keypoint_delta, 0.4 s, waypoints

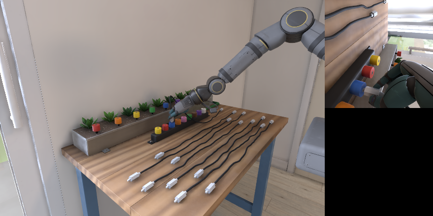R 41 279 764, -44 70 56, -79 -1 -61, 4, tips 10 29 103, 13 53 106, 6 38 52. Base. Camera 354, 0 30 95, 100 1 0

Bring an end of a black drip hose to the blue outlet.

R500500500505501504496501497t500496500i500503499m500500500 B500500500
